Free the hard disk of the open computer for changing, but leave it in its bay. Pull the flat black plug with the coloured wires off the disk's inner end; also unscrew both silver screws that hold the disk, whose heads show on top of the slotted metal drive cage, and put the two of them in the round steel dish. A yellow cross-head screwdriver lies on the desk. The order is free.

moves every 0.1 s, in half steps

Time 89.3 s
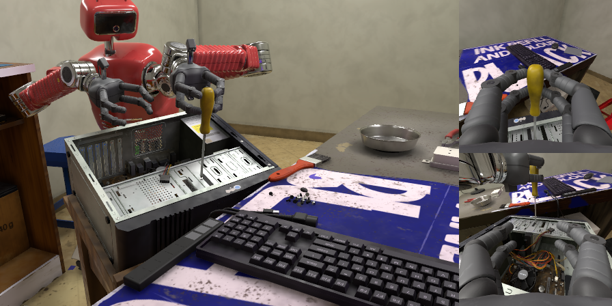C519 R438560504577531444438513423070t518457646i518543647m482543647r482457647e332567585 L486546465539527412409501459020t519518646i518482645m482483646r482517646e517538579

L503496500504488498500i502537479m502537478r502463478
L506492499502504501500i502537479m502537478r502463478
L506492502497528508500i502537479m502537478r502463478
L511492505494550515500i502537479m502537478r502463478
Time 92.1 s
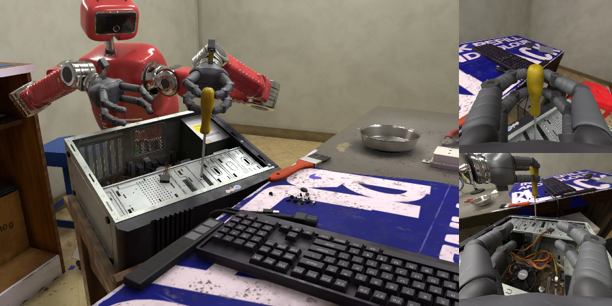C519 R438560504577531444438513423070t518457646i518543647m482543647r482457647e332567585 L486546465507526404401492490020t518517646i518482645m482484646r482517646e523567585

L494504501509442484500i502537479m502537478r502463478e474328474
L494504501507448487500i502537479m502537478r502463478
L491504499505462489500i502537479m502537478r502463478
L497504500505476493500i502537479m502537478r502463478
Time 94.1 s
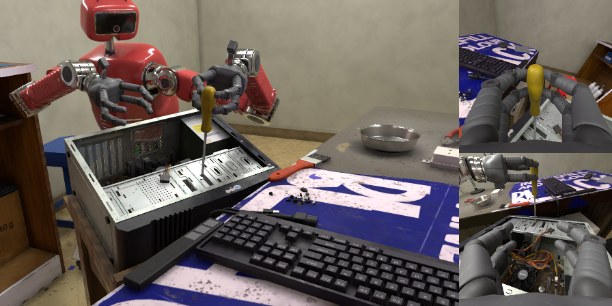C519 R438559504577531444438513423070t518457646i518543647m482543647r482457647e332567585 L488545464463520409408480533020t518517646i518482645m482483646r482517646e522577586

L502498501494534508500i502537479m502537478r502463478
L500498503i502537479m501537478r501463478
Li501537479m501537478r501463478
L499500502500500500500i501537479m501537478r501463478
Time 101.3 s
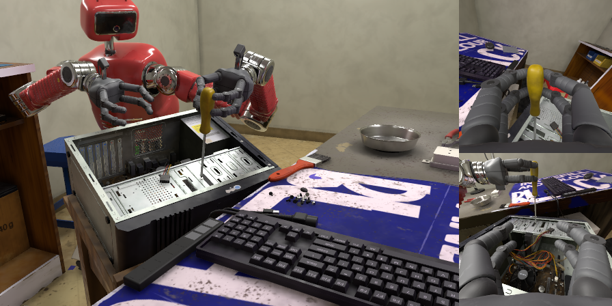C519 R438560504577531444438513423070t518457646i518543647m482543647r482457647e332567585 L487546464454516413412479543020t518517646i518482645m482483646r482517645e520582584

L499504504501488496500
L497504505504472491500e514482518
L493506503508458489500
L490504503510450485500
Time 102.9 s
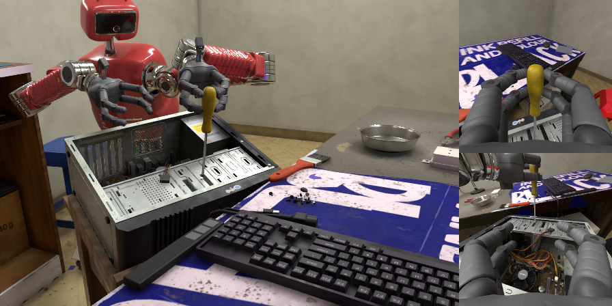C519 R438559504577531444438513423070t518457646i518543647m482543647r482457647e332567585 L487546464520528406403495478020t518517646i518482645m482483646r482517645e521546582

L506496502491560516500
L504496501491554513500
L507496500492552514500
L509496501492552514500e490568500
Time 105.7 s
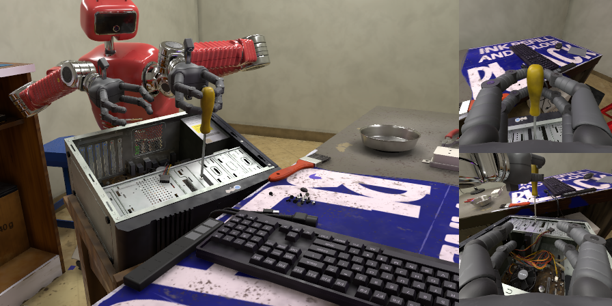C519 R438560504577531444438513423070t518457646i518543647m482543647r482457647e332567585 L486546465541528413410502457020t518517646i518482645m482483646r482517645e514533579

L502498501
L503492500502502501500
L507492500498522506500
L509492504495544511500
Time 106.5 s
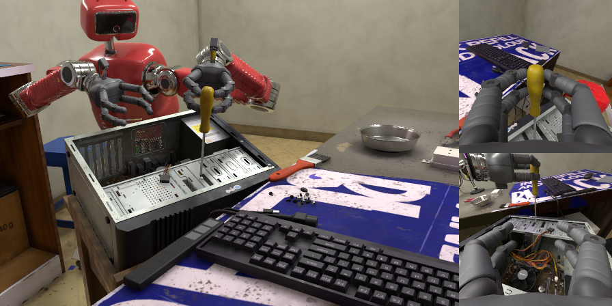C519 R438560504577531444438513423070t518457646i518543647m482543647r482457647e332567585 L487545464492525404401487505020t518517646i518482645m482483646r482517645e523567585

L510496503492554514500
L510498500491552513500e488556496
L508498499491550513500e483544483
L503498500493536510500
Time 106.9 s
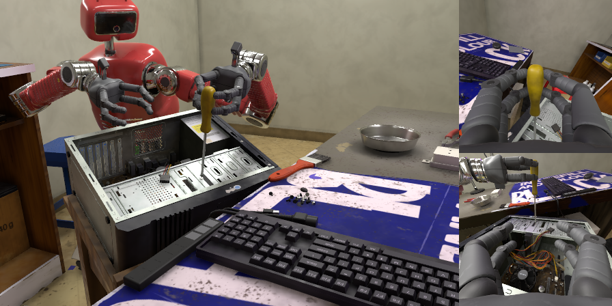C519 R438560504576531444438513423070t518457646i518543647m482543647r482457647e332567585 L487546464457518411410479539020t518517646i518482645m482483646r482517645e521579585

L500496503
L499494504498504499500
hold
hold
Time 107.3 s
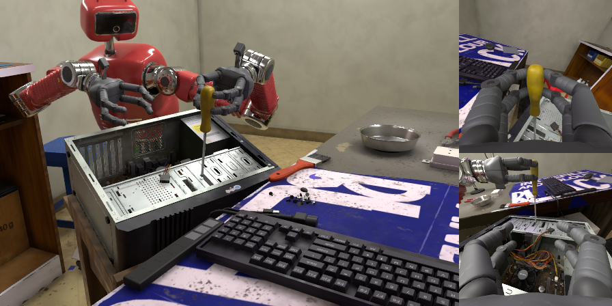C519 R438560504577531444438513423070t518457646i518543647m482543647r482457647e332567585 L487546464454517413412479543020t518517646i518482645m482483646r482517645e520580584

hold
L499500504
L498504506t501473485m500537479
L497506505501496498500
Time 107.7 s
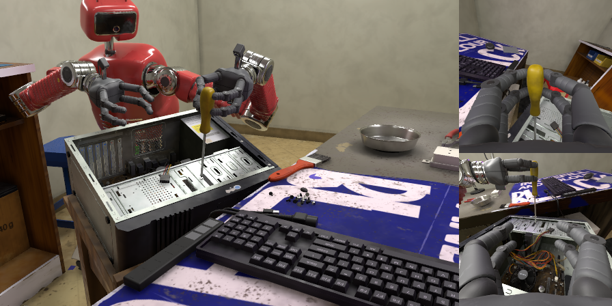C519 R438560504577531444438513423070t518457646i518543647m482543647r482457647e332568585 L487546465454517413412480543020t519517645i518482645m482483646r482517645e520581584

L498504503502488497500
L498504503505472493500e513484517
L493504503507458490500
L488504503509450487500
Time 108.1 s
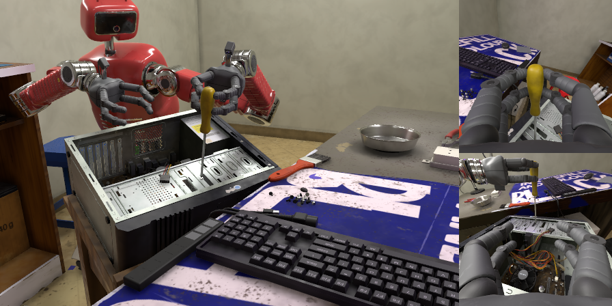C519 R438559504577531444438513423070t518457646i518543647m482543647r482457647e332567585 L487546465475521406404484522020t519517645i518482645m482483646r482517645e522578587

L489504502509444484500
L492504501509440484500
L493504503509438484500
L494504501508438486500e475334473
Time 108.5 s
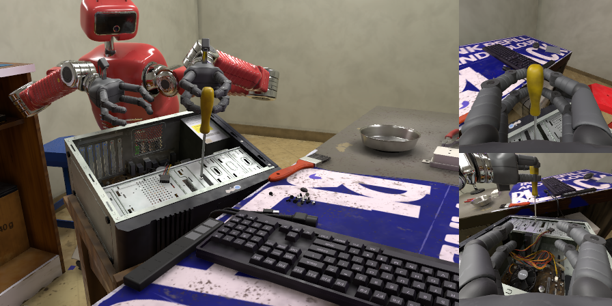C519 R438560504577531444438513423070t518457646i518543647m482543647r482457647e332568585 L486546465517527405402495481020t519517645i518482645m482484646r482517645e523558585

L494504501507446487500
L491502499507460490500
L494498498505474493500
L500494500
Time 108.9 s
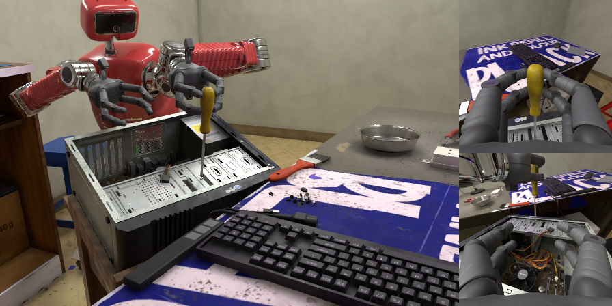C519 R438560504577531444438513423070t518457646i518543647m482543647r482457647e332567585 L486546464541528413409502458020t519517645i518482645m482483646r482517645e515535578

L502492501499502502500t499474487
L508492503497528508500
L510494503494550515500
L512496504493558517500
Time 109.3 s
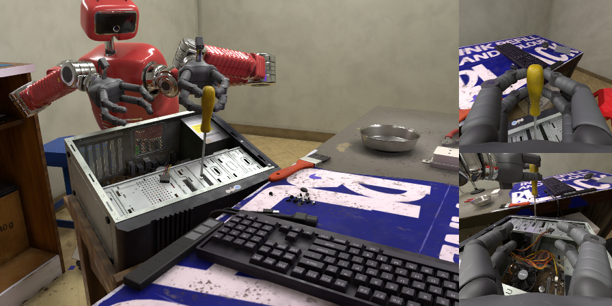C519 R438559504577531444438513423070t518457646i518543647m482543647r482457647e332567585 L487545464519528406402495479020t519517645i518482645m482483646r482517645e521547583

L507496500491558516500
L507496500492556514500
L507496500492552514500
L509496501492552514500e492566504
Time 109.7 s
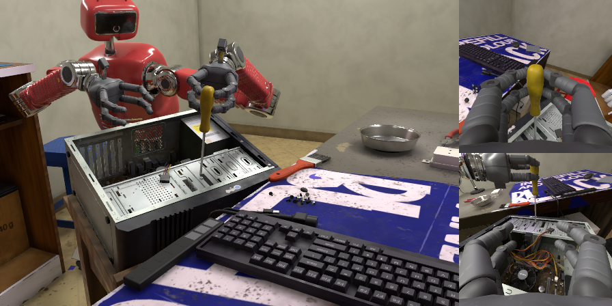C519 R438559504577531444438513423070t518457646i518543647m482543647r482457647e332567585 L487545464479523405403484518020t519517645i518482645m482483646r482517645e523572586

L510498500491552513500e482558487
L507498500492546511500e481542482
L500496503495528507500
L498496503
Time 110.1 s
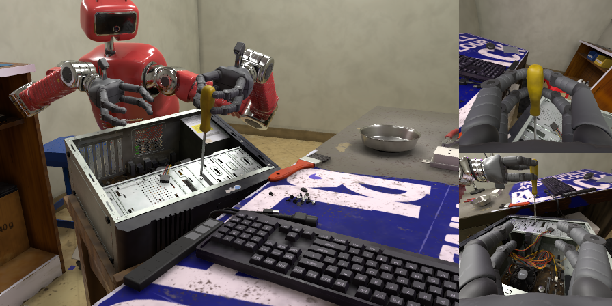C519 R438560504576531444438513423070t518457646i518543647m482543647r482457647e332568585 L487545464454517413412479543020t519517645i518482645m482483646r482517645e520580584

L498498503
hold
hold
hold
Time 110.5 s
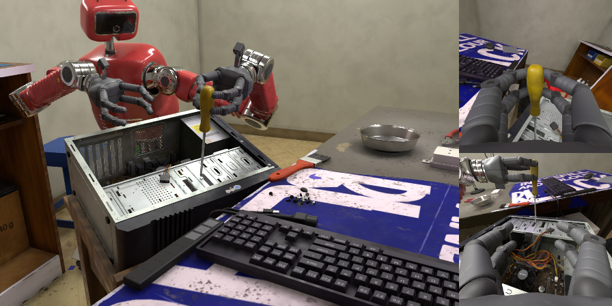C519 R438560504577531444438513423070t518457646i518543647m482543647r482457647e332567585 L487545464454517413412479543020t519517645i518482645m482483646r482517645e520580584

L502502501
L502506501
L500506503500496500500
L498508503502488497500
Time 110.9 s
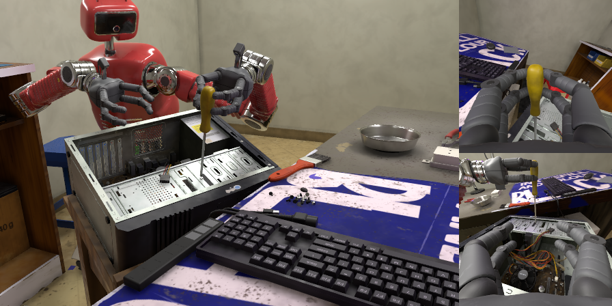C519 R438559504577531444438513423070t518457646i518543647m482543647r482457647e332567585 L487546464455517412411479541020t519517645i518482645m482483646r482517645e520581584

L496508502506472492500e513484517
L493508503507458487500e517466517
L489508505508450486500
L489508502509444484500
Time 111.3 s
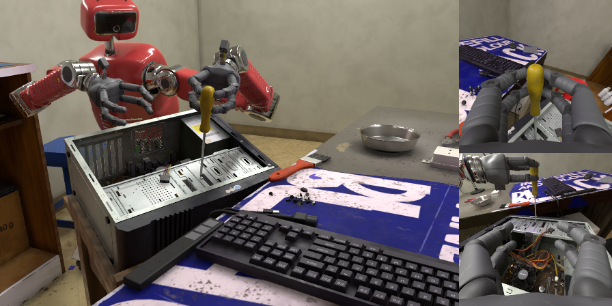C519 R438559504577531444438513423070t518457646i518543647m482543647r482457647e332567585 L487546465484523404402486513020t519517645i518482645m482483646r482517645e523575587

L490508500510440483500
L492508501509438484500
L494508501509440484500e476340475
L494508501508446486500e454352462
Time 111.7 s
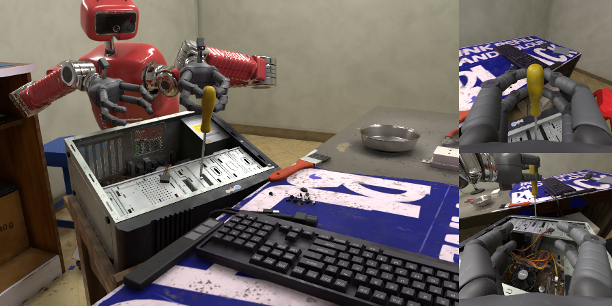C519 R438559504577531444438513423070t518457646i518543647m482543647r482457647e332567585 L486546464527527408404497471020t519517645i518482645m482484646r482517645e522549583

L491506499507462490500
L498502499505476493500
L501498498502488497500
L503496500502502501500
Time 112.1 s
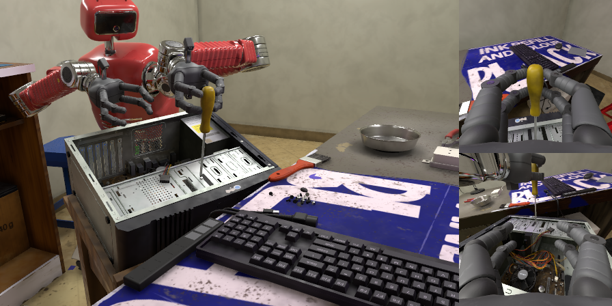C519 R438560504577531444438513423070t518457646i518543647m482543647r482457647e332567585 L486546464541528413410502457020t519517645i518482645m482484646r482517645e514534578

L508494503497528508500
L509494504495550514500
L509496504491560516500
L506494502491558516500
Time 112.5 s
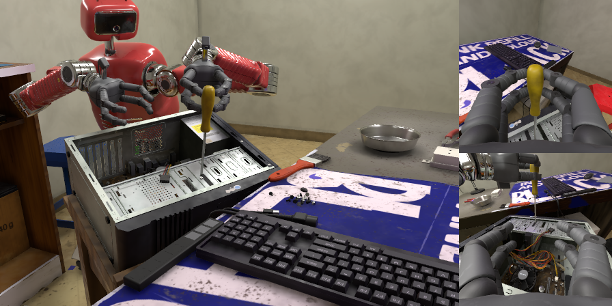C519 R438559504577531444438513423070t518457646i518543647m482543647r482457647e332567585 L487545464508527404401492490020t519517645i518482645m482483646r482517645e523555584

L507498500492554514500
L507496500491554513500
L509498501491552513500e492568504
L510498500492552514500e482558487
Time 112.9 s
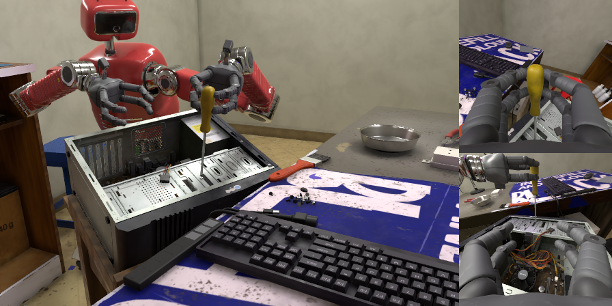C519 R438560504577531444438513423070t518457646i518543647m482543647r482457647e332567585 L487546464470521407405482526020t519517645i518482645m482483646r482517645e523575586

L506496499493546513500e481538479
L502496501494530508500
L500498503
hold
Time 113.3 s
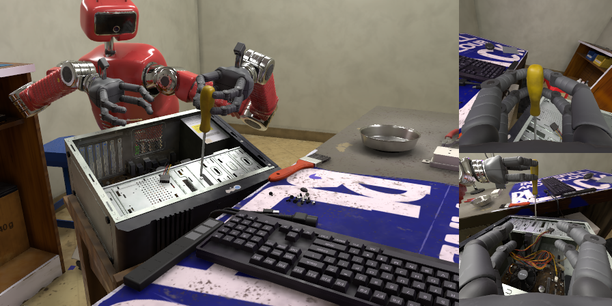C519 R438559504577531444438513423070t518457646i518543647m482543647r482457647e332568585 L487545464453517413412479543020t519517645i518482645m482483646r482517645e520581583

hold
hold
hold
L500500503
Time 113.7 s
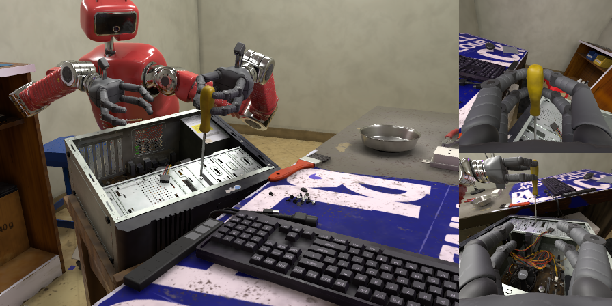C519 R438560504577531444438513423070t518457646i518543647m482543647r482457647e332568585 L487545464454517413412479543020t519517645i518482645m482483646r482517645e520581583

L501504506
L501506506501496498500
L499504504502488497500
L497504505506472492500e514480518
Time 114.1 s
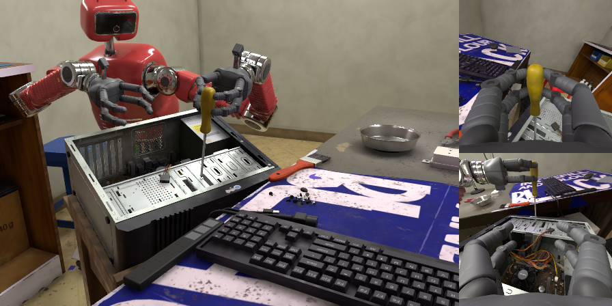C519 R438559504577531444438513423070t518457646i518543647m482543647r482457647e332568585 L487546465459518411410480538020t519517645i518482645m482483646r482517645e520582584

L493504503507458487500
L488504503508450486500
L489504502508446486500
L492504501509440484500
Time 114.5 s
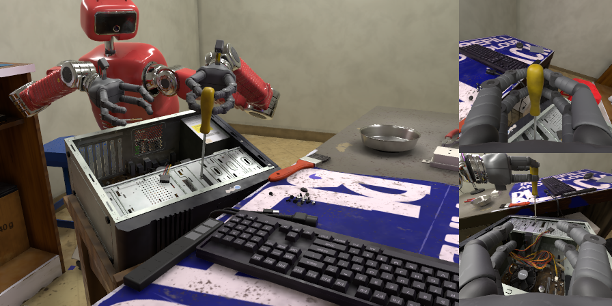C519 R438560504577531444438513423070t518457646i518543647m482543647r482457647e332568585 L487546464494524403401488503020t519517645i518482645m482483646r482517645e523573586

L493504503509438484500
L494504501509440484500i501537479m501537479r501463479e479328478
L493504500508444486500i501537479m501537479r501463479
L491504499505460489500i501538479m501537479r501463479
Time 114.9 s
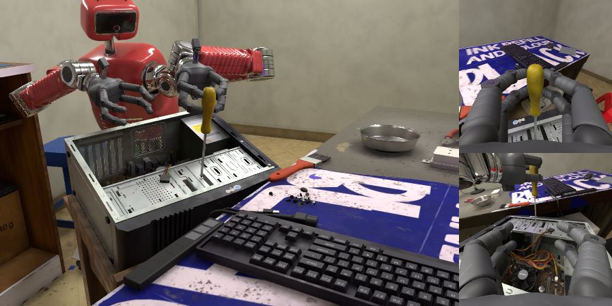C519 R438559504577531444438513423070t518457646i518543647m482543647r482457647e332567585 L487546464531527409405498468020t519517645i518482645m482484646r482517645e519542582

L494504501505474493500i501537479m501537479r501463479
Li501537479m501537479r501463479
Li501537479m501537479r501463479
Li501537479m501537479r501463479
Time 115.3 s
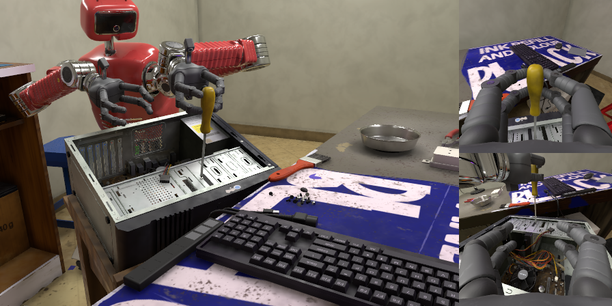C519 R438560504577531444438513423070t518457646i518543647m482543647r482457647e332567585 L486546464541528413410501457020t519517645i518482645m482483646r482517645e515534578

Li501537479m501537479r501463479
L502502501i501537479m501537479r501463479
L502498501i501537479m501537479r501463479
L503492500500504500500t499474487i501537479m501537479r501463479
